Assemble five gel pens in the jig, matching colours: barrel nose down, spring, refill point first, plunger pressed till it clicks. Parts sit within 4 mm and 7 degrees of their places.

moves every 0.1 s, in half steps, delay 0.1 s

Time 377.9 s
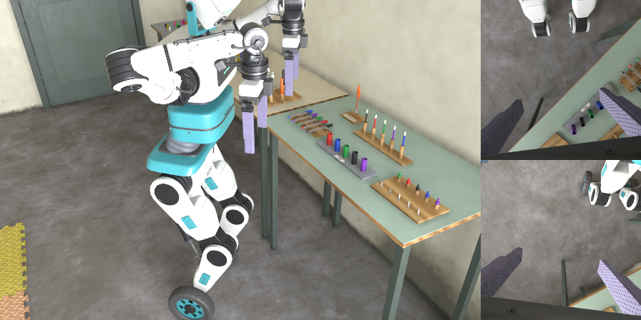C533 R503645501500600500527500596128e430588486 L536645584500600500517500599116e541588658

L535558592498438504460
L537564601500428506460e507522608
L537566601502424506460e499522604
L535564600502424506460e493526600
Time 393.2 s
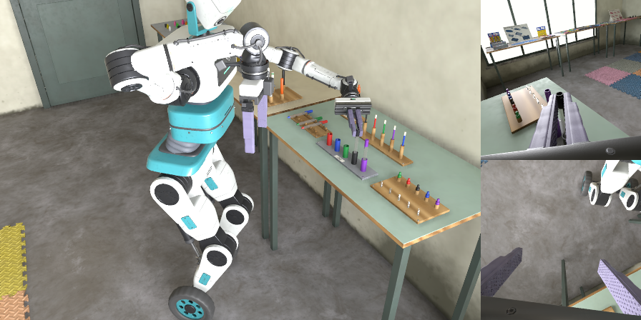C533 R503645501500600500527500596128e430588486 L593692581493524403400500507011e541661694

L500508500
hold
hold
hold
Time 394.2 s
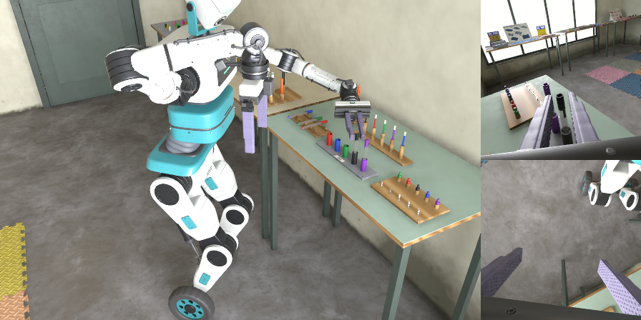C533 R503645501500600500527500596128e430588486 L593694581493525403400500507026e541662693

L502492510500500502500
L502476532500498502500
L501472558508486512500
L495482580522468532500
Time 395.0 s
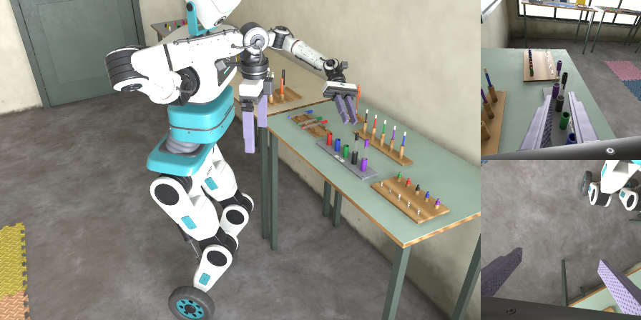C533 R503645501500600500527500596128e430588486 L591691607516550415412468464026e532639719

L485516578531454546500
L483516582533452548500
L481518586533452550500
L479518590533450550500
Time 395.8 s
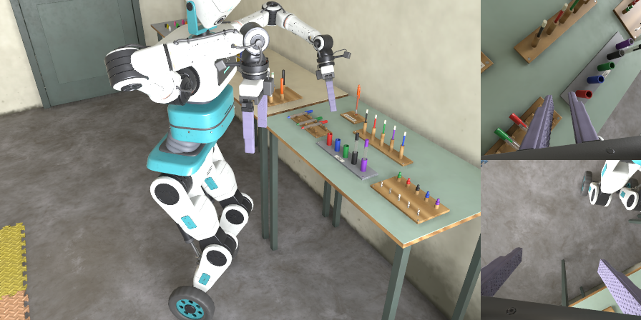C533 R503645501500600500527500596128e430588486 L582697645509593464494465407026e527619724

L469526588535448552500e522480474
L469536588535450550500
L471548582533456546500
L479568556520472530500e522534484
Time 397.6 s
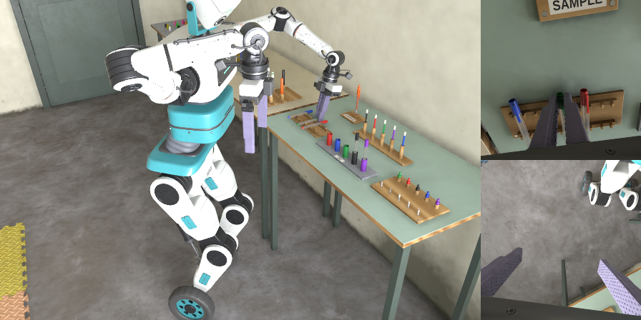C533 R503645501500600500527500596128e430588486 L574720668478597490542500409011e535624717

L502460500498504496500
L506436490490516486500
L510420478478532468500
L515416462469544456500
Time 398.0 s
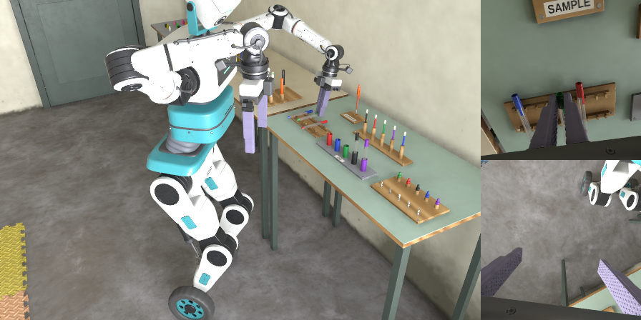C533 R503645501500600500527500596128e430588486 L575710666486598486533491406011e528622724

L517424448467550454500
L519436434467552454500
L521444424465550452500
L519452418465550452500
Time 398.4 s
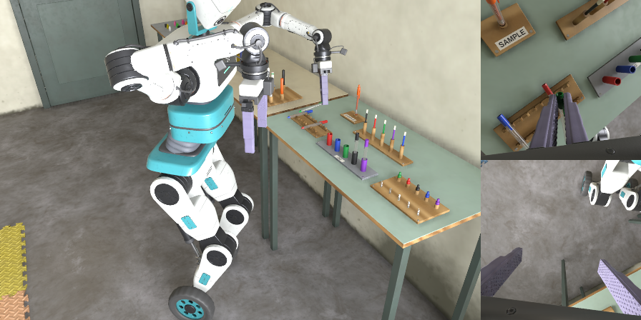C533 R503645501500600500527500596128e430588486 L579694654510592463489464407011e518623732

L517458414465552452500
L517464410465552452500
L517470408463550451500e508506494
L515476410465548452500e524512486
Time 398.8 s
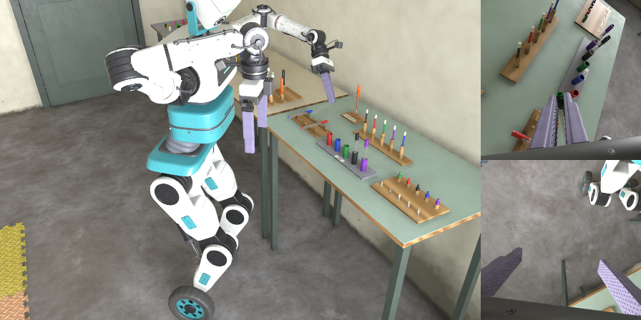C533 R503645501500600500527500596128e430588486 L583685632521569431436456437011e518626732

L513478414467546454500
L509484416467548454500
L509486418467548454500
L509486418469546454500
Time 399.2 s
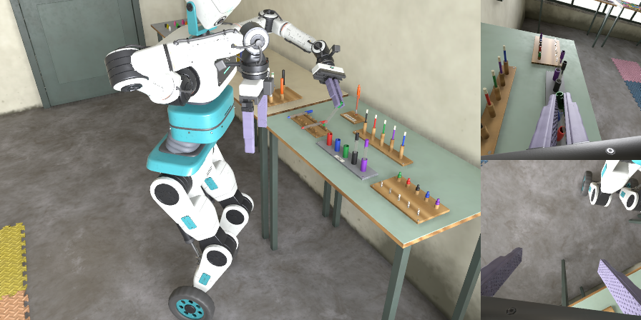C533 R503645501500600500527500596128e430588486 L585681615514547413410470469011e526634726

L507488414469544454500
L505492416471542458500
L505496430482528472500
L505500450492512488500
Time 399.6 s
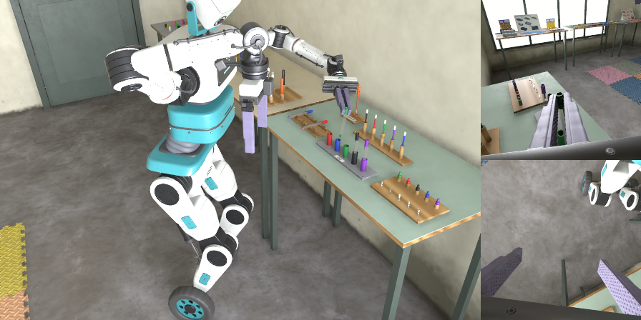C533 R503645501500600500527500596128e430588486 L587679597495526404400496504011e537647711

L504500474
L500500494500500498500
L500500500
hold
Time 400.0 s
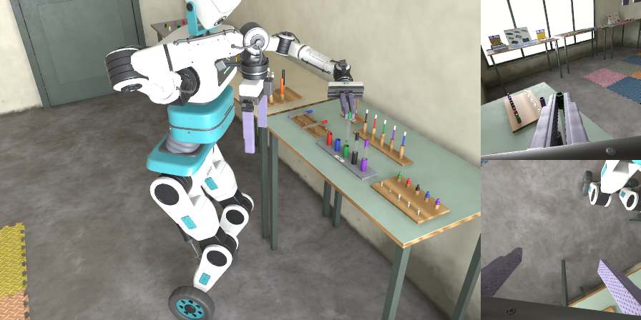C533 R503645501500600500527500596128e430588486 L587679593493524403400500507011e538648709

L500504500
L500514500
L500526500
L500538500
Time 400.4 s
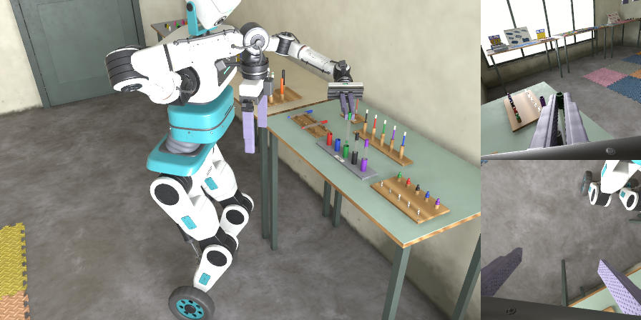C533 R503645501500600500527500596128e430588486 L587681592493524403400500507011e538650708

L500546500
L500548500e500518490
L500542500e500514490
L500530500
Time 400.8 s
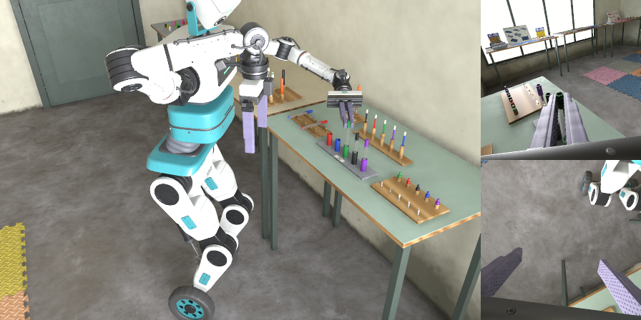C533 R503645501500600500527500596128e430588486 L587691592493524403400500507011e538654706

L500516500
L500508500
hold
L500500500
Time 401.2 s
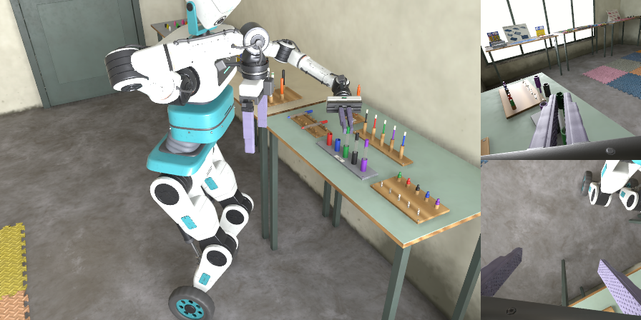C533 R503645501500600500527500596128e430588486 L587694592493524403400500507011e538655705

hold
L500500500500500500515
L500500500
hold
hold
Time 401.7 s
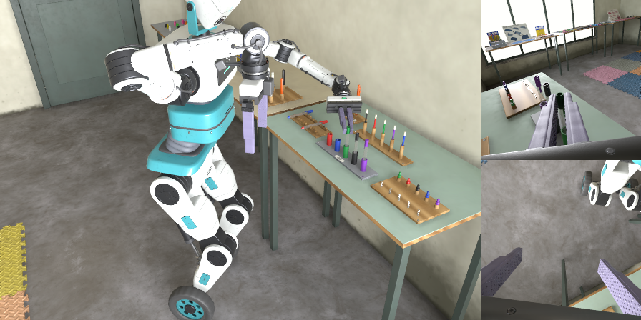C533 R503645501500600500527500596128e430588486 L587694592493524403400500507026e538655705

L500496504
L502484526500498502500
L503472550504492506500
L499472576516476522500
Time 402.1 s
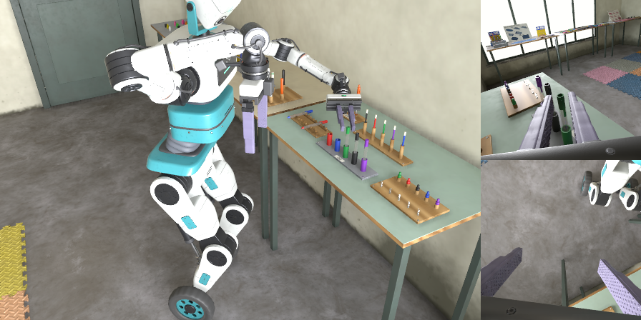C533 R503645501500600500527500596128e430588486 L588691598495525403400498504026e536652710

L495480594527460538500
L491490596531454546500
L487500588531454546500
L487506582531454546500
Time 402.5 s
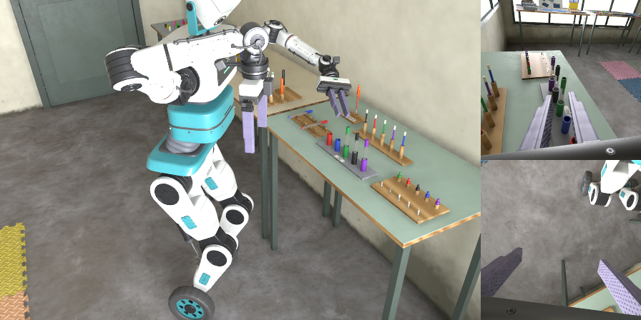C533 R503645501500600500527500596128e430588486 L586688618515547413409471469026e524635727

L485510580529456544500
L481512584529456544500
L479514588531454548500
L477516594535450550500
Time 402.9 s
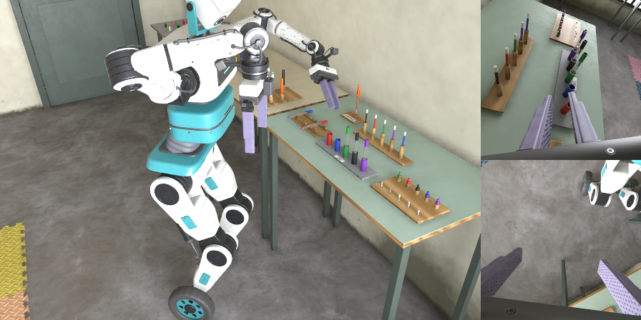C533 R503645501500600500527500596128e430588486 L582690636522570432439456434026e515627734

L475518598537448551500
L471520598537448551500
L471520600535448552500e504484496
L469524598535448552500e512482492
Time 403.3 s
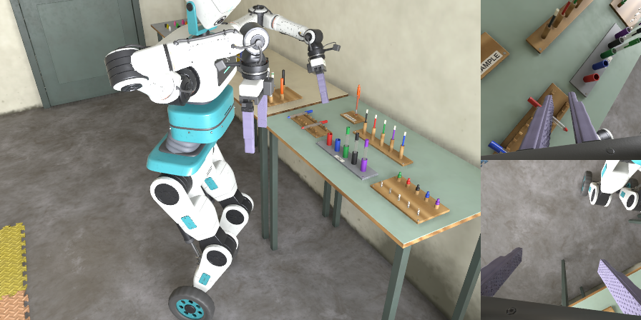C533 R503645501500600500527500596128e430588486 L576694658512591460487462408026e513625735

L467528596537448551500
L465536594537450551500
L465550590535452550500
L469566574527460540500
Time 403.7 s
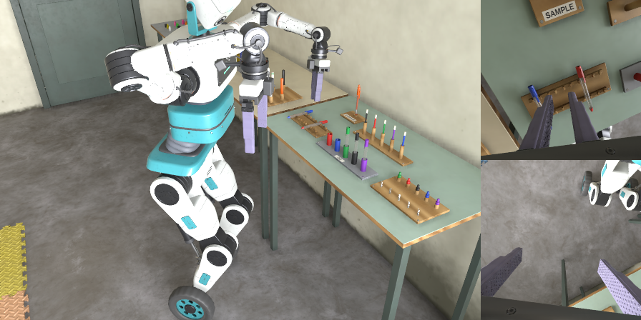C533 R503645501500600500527500596128e430588486 L568703679486598485533490406026e518623732

L481580546514480520500
L492578522506494506500
L498560506
L502536500
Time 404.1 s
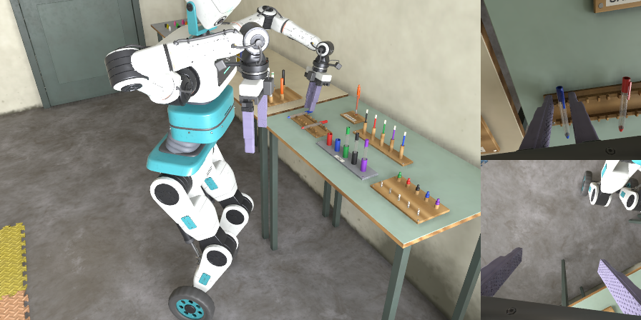C533 R503645501500600500527500596128e430588486 L566719685478597490543500409026e521626730

L502516500
hold
hold
hold
L500498500500500500483
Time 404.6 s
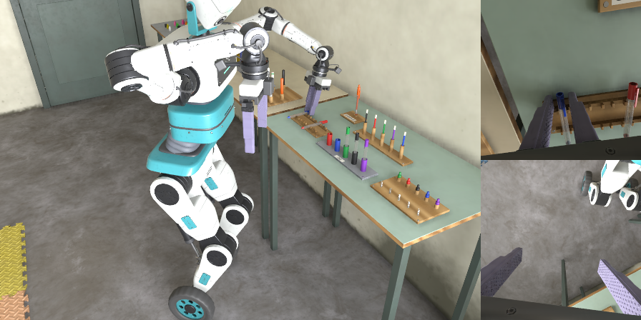C533 R503645501500600500527500596128e430588486 L566720685478597490542500409026e522627730

hold
L500500498
hold
hold
L500500500500500500497
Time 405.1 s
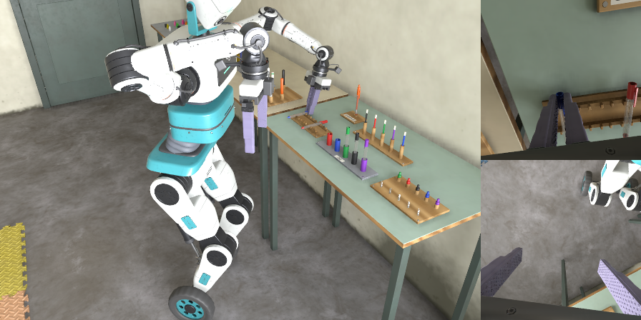C533 R503645501500600500527500596128e430588486 L566720685478597490542500409011e522627730

L500488500500502498500
L502462500498504496500e484488510
L506438492490514488500e466486522
L510420474480530472500
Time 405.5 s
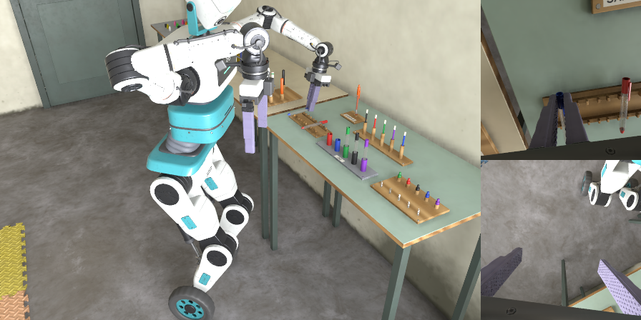C533 R503645501500600500527500596128e430588486 L567711683485598486534492406011e518625732

L515416456471544458500
L519424440467550454500
L523436428465552452500
L525446418465550452500
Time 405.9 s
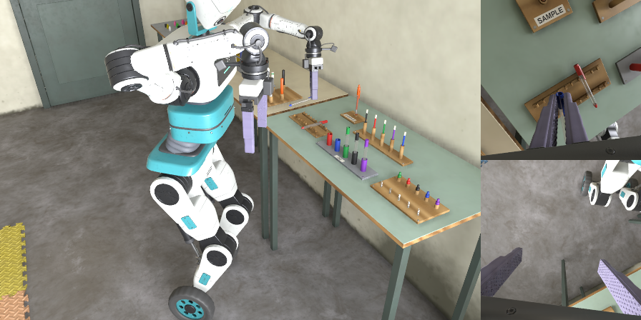C533 R503645501500600500527500596128e430588486 L570696672507594467496467406011e505628739

L523456410465550452500
L521464406465552452500
L521468404463552451500
L519472402463550451500
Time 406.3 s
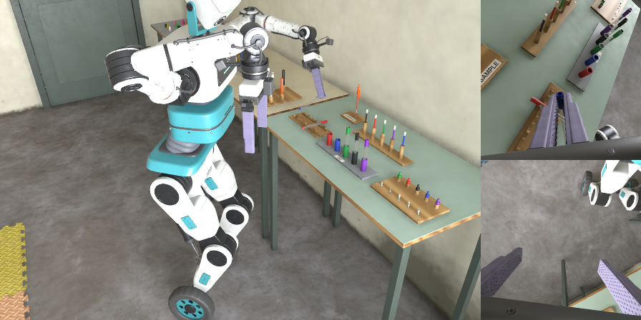C533 R503645501500600500527500596128e430588486 L576687649521573435442456431011e503629740

L517478404465550452500
L515482410467548454500
Re502500500 L513484412467546454500e554514473
L513486414467546454500e559530463
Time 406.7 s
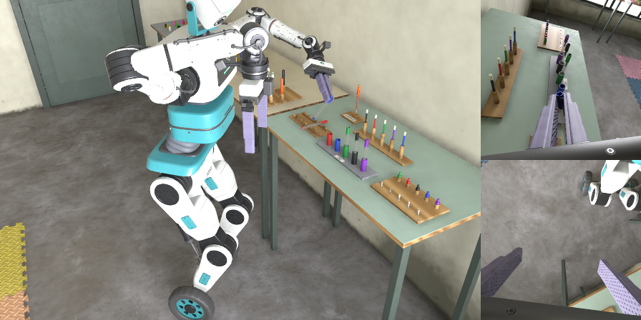C533 R503645501500600500527500596128e430588486 L579682631516551416413467463011e513629736

L509488414469546456500
L509484410469546456500
L509484410471542458500
L509490424480528470500
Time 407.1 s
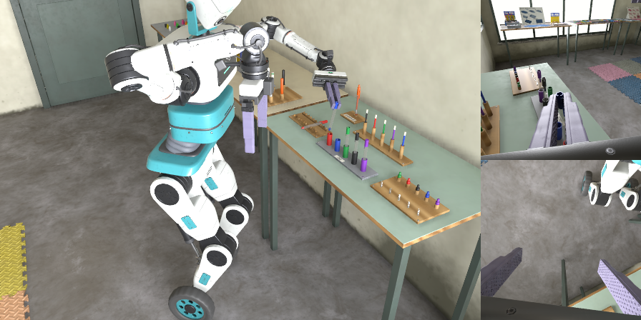C533 R503645501500600500527500596128e430588486 L581680612497528404400493501011e528639723

L507494446490512486500
L504496472498504494500
hold
L500502500500500500500
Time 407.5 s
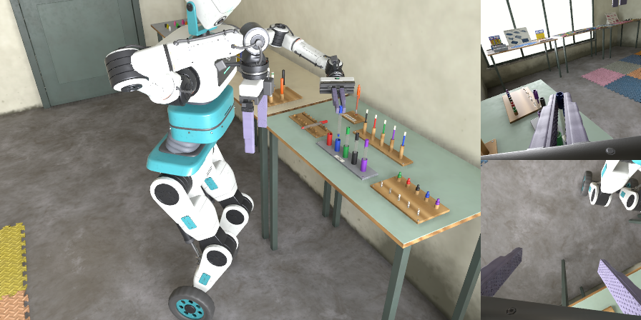C533 R503645501500600500527500596128e430588486 L582679604493524403400500507011e533642718

hold
L500502500
L500512500
L500526500
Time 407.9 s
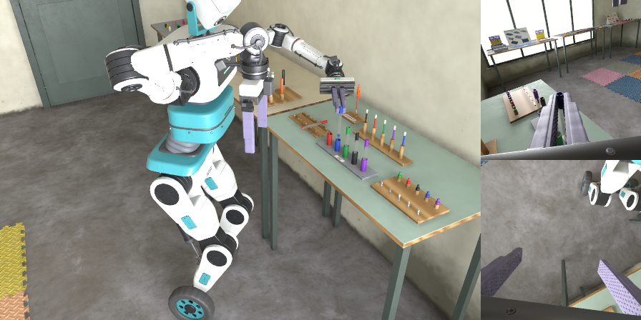C533 R503645501500600500527500596128e430588486 L582680604493524403400500507011e533642718

L500538500
L500546502e504512492
L500548500e504514490
L502542498
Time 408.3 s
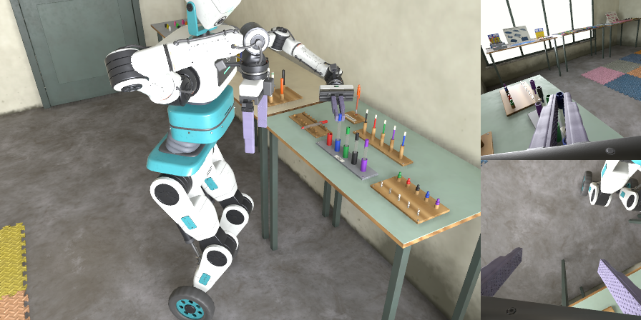C533 R503645501500600500527500596128e430588486 L582689604493524403400500507011e534646716

L500530498
L500518500
L500508500
hold
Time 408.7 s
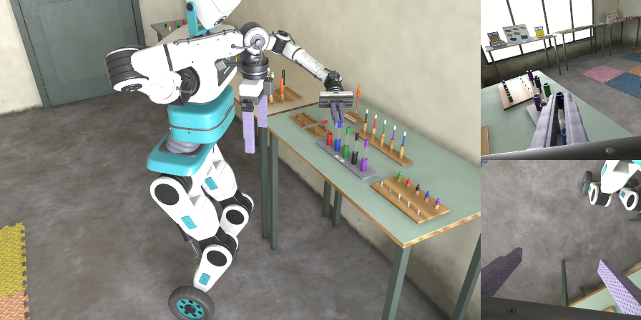C533 R503645501500600500527500596128e430588486 L582694604493524403400500507011e534648714

hold
L500500500500500500515
hold
hold
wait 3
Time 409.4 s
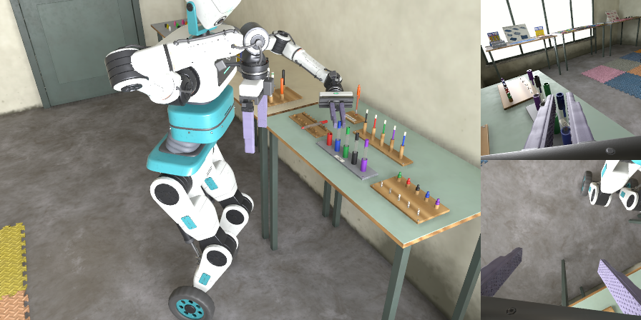C533 R503645501500600500527500596128e430588486 L582694604493524403400500507026e534648715

L502492512502498502500
L502476530504494504500
L505472544510484516500
L507484552522468532500
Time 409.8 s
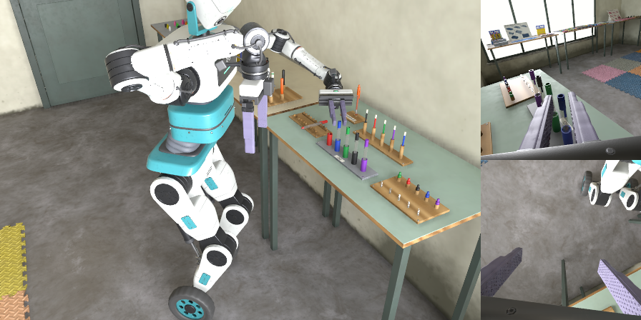C533 R503645501500600500527500596128e430588486 L582691608496526404400497503026e531644720

L507496554529456542500
L505504550529454544500
L503510548529456544500
L503514548529458542500
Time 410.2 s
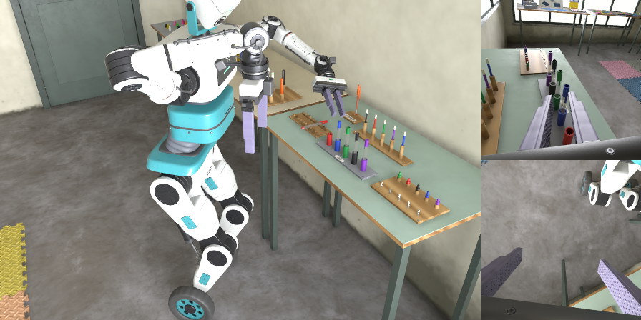C533 R503645501500600500527500596128e430588486 L583690620514547413410470469026e523631729

Re498500500 L501514546529458542500e492436504
L499516548529456544500e502430492
L497518552531456544500e504446490
L497520556533454546500e506468490
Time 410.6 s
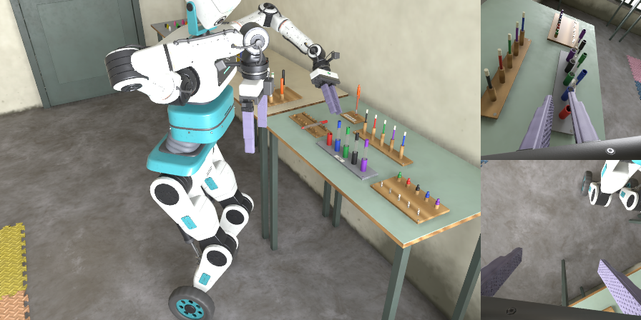C533 R503645501500600500527500596128e430588486 L583693630521569431437456436026e522618728

L495522558535450548500e514484486
L495520558535448550500e522498482
L493522556535448550500e530512478
L491524556535448548500e538502465
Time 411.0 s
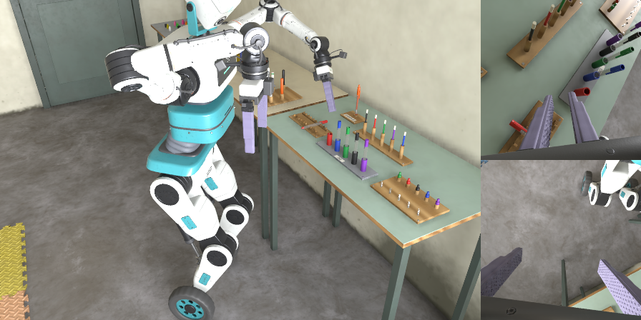C533 R503645501500600500527500596128e430588487 L582698643513590458482461410026e527618725

L487526554535448548500e541492457
L485530550533450548500e545486447
L485536548533450548500e547492441
L491550540526462536500e539518453
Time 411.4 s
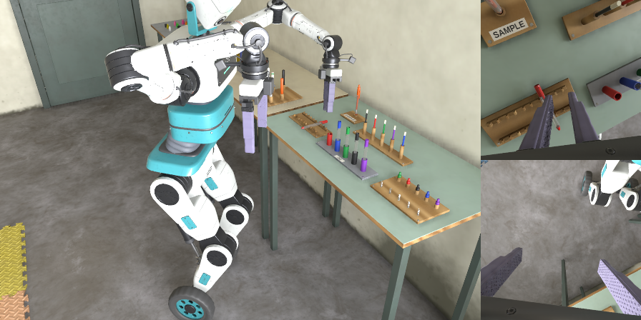C533 R503645501500600500527500596128e430588487 L579704654489598483529487405026e536616714

L492572526514482518500e524542478
L496572514504494506500
L500552504
L502530500
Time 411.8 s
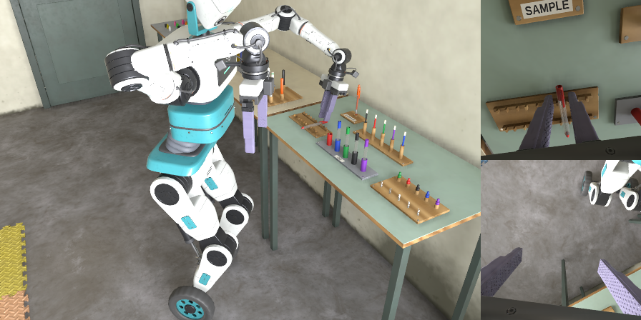C533 R503645501500600500527500596128e430588486 L578718659478597490543500410026e540623710

L500512500
hold
hold
L500500500500500500483
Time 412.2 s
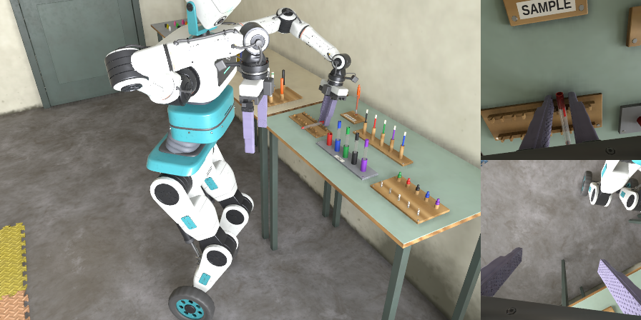C533 R503645501500600500527500596128e430588486 L578720659478597490542500409026e540624710

hold
hold
hold
hold
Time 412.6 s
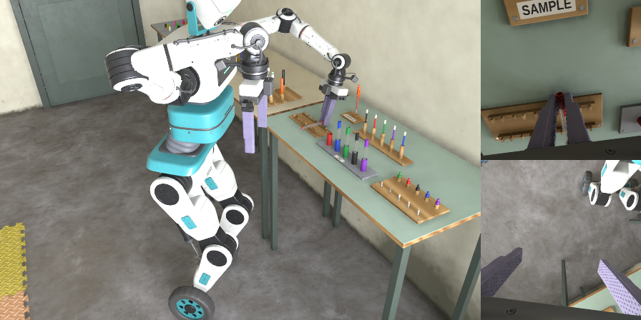C533 R503645501500600500527500596128e430588486 L578720659478597490542500409011e540624710

L500498500500500500497
hold
L502486498498504496500
L502464498494508492500
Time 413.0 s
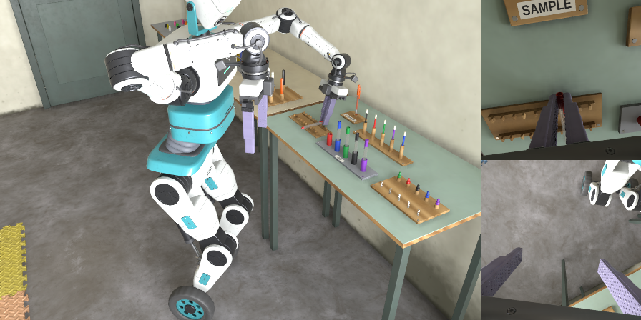C533 R503645501500600500527500596128e430588486 L578718659480597489540498409011e540623711

L504448492486520482500
L508448484478536466500
L508450476469546456500
L508452470467548454500
